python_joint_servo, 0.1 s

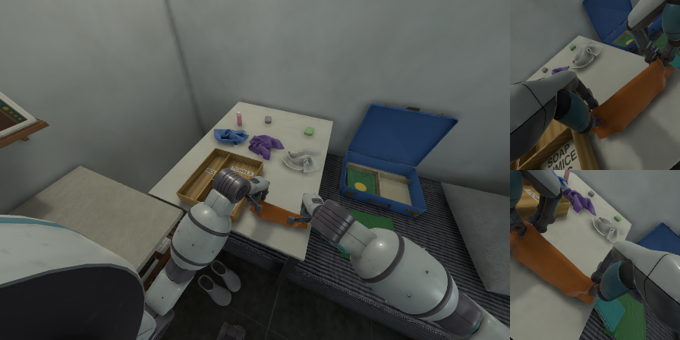R joints 53 40 -65 129 15 -84 61, 531 -40 59, 1 -1 -100, 98 20 0, 0, tips 20 46 154, 29 64 155, 7 60 154. L joints 16 12 -8 131 12 -88 4, 530 157 60, 0 0 -100, -97 22 0, 0, tips 21 -47 153, 30 -67 154, 6 -63 155. Torso joints 503. Base. Head 22 49. Camera 173 29 689, 61 25 -75, 37 -93 0
right.servo_j([0.924, 0.700, -1.127, 2.243, 0.257, -1.464, 1.063])
right.gripper.move(0.000)
right.move_thumb(0.020, 0.046, 0.154)
right.move_index(0.029, 0.064, 0.155)
right.move_middle(0.007, 0.060, 0.154)
left.servo_j([0.277, 0.214, -0.138, 2.287, 0.206, -1.530, 0.061])
left.gripper.move(0.000)
left.move_thumb(0.021, -0.047, 0.153)
left.move_index(0.030, -0.067, 0.154)
left.move_middle(0.006, -0.063, 0.155)
torso.move(0.503)
base.move(0.000, 0.000, 0.000)
head.move(0.383, 0.849)

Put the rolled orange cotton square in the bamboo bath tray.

right.servo_j([0.941, 0.692, -1.114, 2.256, 0.280, -1.492, 1.057])
right.move_thumb(0.025, 0.080, 0.140)
right.move_index(0.029, 0.041, 0.145)
right.move_middle(0.007, 0.051, 0.149)
left.servo_j([0.293, 0.214, -0.132, 2.309, 0.208, -1.569, 0.071])
left.move_thumb(0.025, -0.075, 0.141)
left.move_index(0.029, -0.051, 0.147)
left.move_middle(0.007, -0.052, 0.149)
